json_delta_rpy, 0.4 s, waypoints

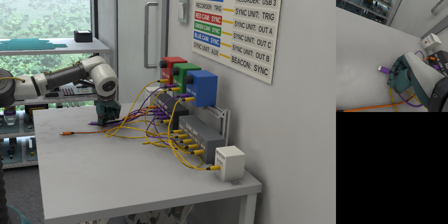R 464 -426 -6, -14 3 -99, 62 78 -7, 0, tips 18 37 105, 19 53 106, 6 43 72, -10 40 64, -21 39 58. Base. Camera -37 -1670 494, 50 81 -31, 85 -52 3

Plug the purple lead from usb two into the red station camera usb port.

{"arm": {"position": {"x": -1.5, "y": -0.4, "z": 0.2}, "rotation": {"roll": -0.1, "pitch": 0.3, "yaw": 0.0}, "thumb": {"thumb_x": 1.0, "thumb_y": 9.8, "thumb_z": -5.0}, "index": {"index_x": 1.7, "index_y": -8.3, "index_z": -4.1}, "middle": {"middle_x": 0.0, "middle_y": 0.0, "middle_z": -3.8}, "ring": {"ring_x": 0.1, "ring_y": -0.1, "ring_z": -4.3}, "little": {"little_x": 0.7, "little_y": 0.0, "little_z": -3.8}}}
